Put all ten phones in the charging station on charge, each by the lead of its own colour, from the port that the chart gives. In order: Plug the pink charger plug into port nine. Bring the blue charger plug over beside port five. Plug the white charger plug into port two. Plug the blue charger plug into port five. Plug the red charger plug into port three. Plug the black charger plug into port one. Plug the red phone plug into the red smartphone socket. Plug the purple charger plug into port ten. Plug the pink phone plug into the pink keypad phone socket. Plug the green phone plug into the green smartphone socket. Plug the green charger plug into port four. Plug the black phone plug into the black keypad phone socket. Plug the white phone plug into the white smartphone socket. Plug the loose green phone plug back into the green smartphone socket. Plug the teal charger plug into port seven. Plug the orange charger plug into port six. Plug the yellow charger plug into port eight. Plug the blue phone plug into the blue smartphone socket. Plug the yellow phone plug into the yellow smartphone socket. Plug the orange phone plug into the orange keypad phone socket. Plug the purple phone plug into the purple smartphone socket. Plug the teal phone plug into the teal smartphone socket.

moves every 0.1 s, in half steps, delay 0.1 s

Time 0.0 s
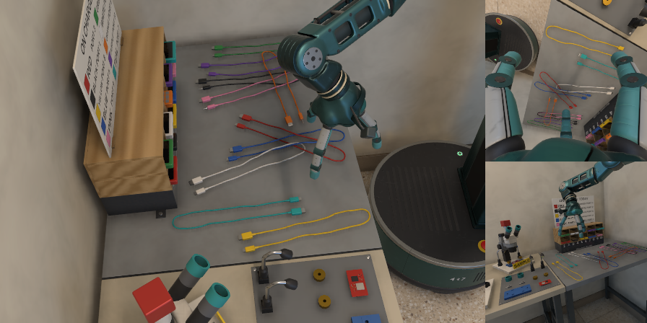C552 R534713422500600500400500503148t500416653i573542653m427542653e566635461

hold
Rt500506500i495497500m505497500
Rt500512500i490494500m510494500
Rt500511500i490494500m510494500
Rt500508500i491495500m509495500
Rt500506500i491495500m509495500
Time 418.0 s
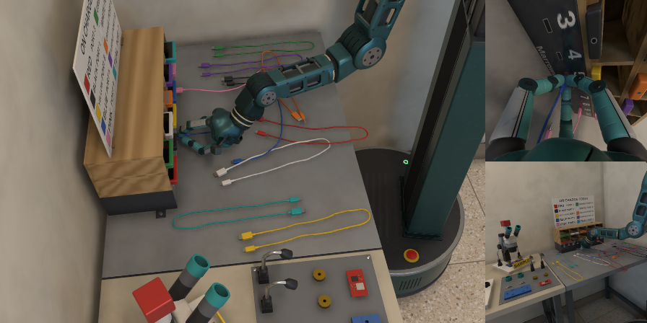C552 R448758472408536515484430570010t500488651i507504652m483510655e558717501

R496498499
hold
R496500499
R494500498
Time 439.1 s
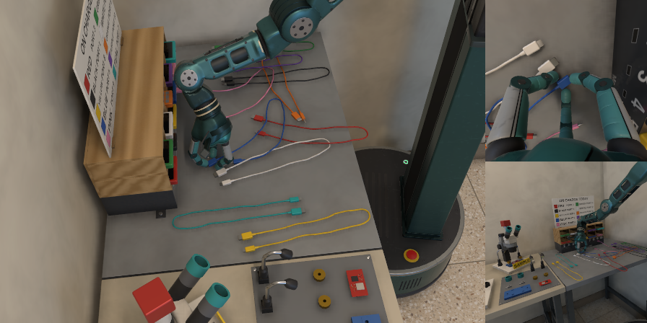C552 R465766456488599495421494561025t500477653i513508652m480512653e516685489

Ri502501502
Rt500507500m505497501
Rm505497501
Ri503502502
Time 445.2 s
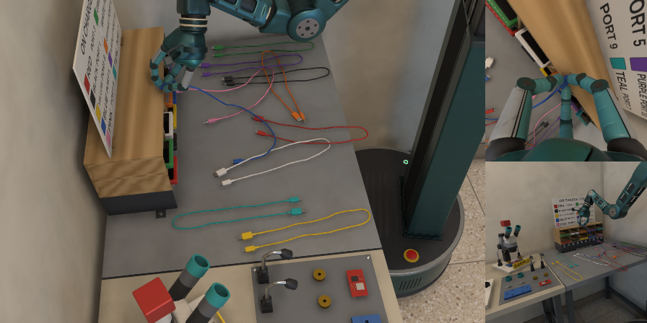C552 R443715473445583494450473582012t500486651i510506653m485509655e523694500

hold
hold
R499504496t500496503i498499499
R498508491501500498500i497498499
R500510494t500498503i496498498
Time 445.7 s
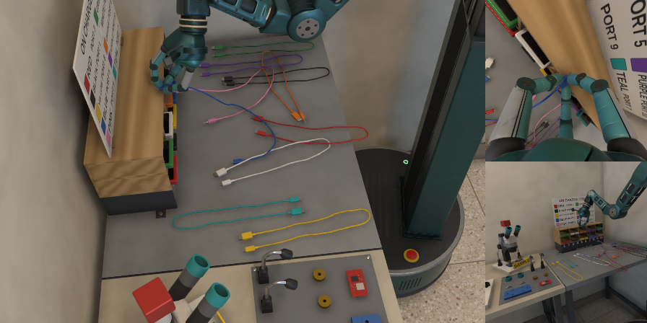C552 R443716472446584495450473582013t500481654i509505653m487508654e523694500

R499506498i498499499
Rt500504500
Rt500507497
R499506498
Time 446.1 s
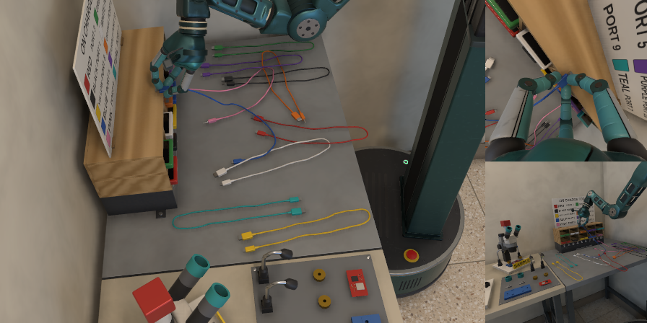C552 R443716472445584495450473582012t500482655i509505653m487507654e523694500

Rt500503497i499500500
Rt500502497
Rt500495499i503502500m496502500
Rt500494499i504502500
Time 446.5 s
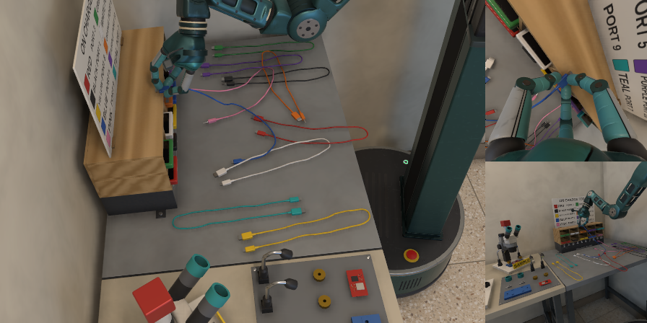C552 R443716472446584495450473582016t500479653i510506652m486508654e523694500

Rt500492501m496502500
Rt500498501i504502500m496502499
Rt500502501i502501500m500500498
Rt500504501i500500501m501499499
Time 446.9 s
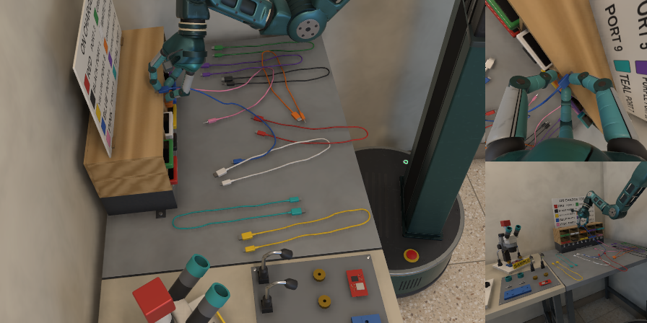C552 R443717472446584495450473582023t500476654i513508652m483510653e523694500

Ri496498500
hold
Ri496498500
Ri496497500
Ri495497500
Ri495497499
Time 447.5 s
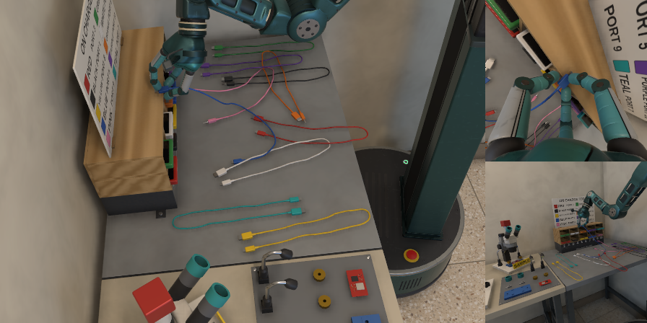C552 R443716472445584495450473582019t500478654i511506654m484509653e523694500

Ri496497497
R502506501501500504500i499500499
R504508501500500516500i502501499
R508510502497500524500i503502500
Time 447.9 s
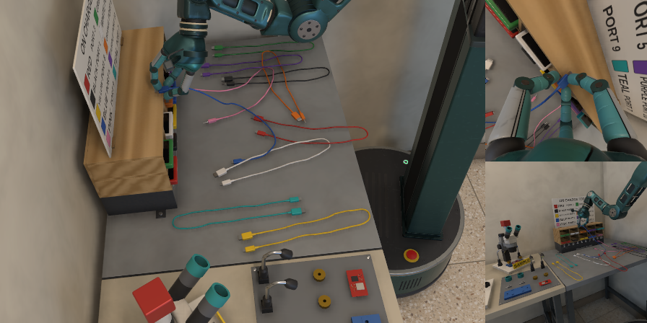C552 R443717472439579494452469582019t500478654i512507653m484509652e525696500

R508508502496500528500i503502500
R506508502498500529500i501500499
R504506501498500529500i498499498
R502504501498500522500i494497498
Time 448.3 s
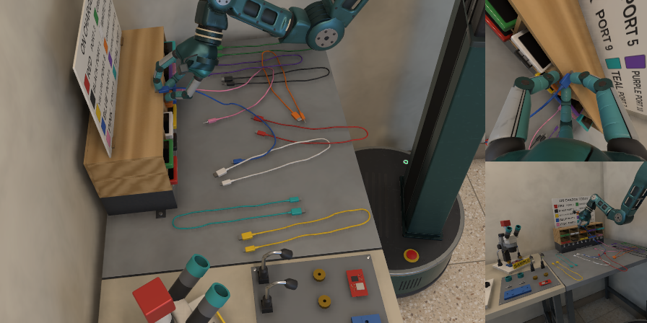C552 R443718472426567493458463583021t500478654i514508653m484509652e536704502

Ri494496498
Ri495497500
Ri495497500
hold
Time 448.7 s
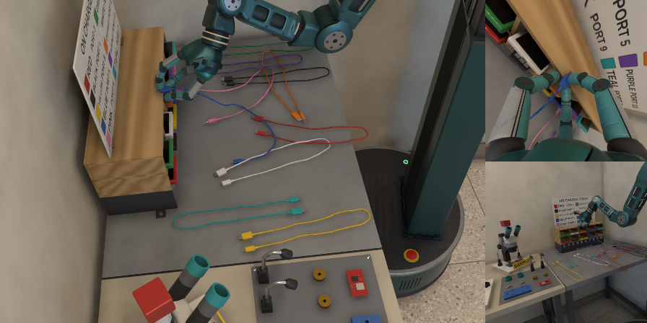C552 R443717472423563492460461583019t500478654i511507654m484509652e538705502

Ri495497498
Ri495497497
Ri498499498
Ri500500499
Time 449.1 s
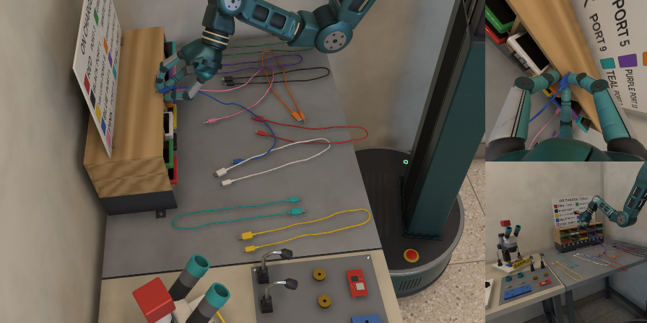C552 R443717472423563492460461583018t500478654i511506653m484509652e538705502

Ri501500499
hold
Ri499499498
Ri497498498
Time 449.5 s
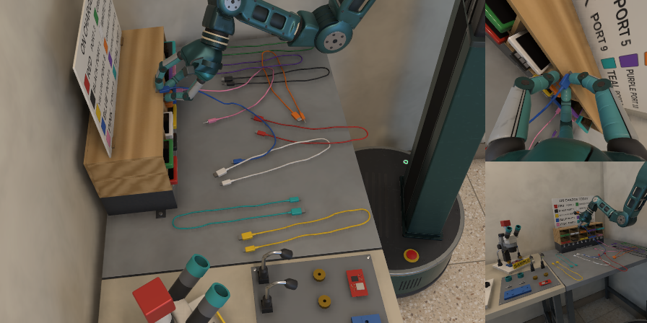C552 R444718472423563493460461583020t500478654i513507653m484509652e538705502

Ri495497498
Ri494497499
hold
R502502501
